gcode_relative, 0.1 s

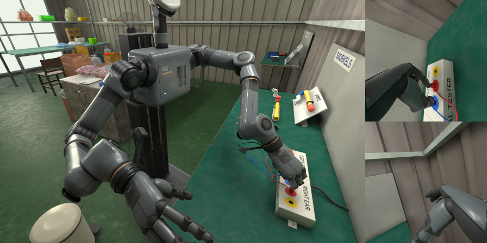R 553 -455 245, 69 50 -52, 70 -64 32, 96, tips 17 -13 122, 29 106 123, 6 107 125, -18 107 121. L 697 -66 80, 34 39 -86, -81 58 -6, 12, tips 17 -25 123, 25 -64 124, 6 -44 74, -13 -40 67. Base. Camera 651 -610 559, -53 67 -51, 79 62 0

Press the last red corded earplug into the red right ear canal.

T2 G91 G1 X-1.3 Y-0.9 Z10.2 A0.0 B0.0 C0.0 S17.0
M100 (base) -0.1 0.0 0.0
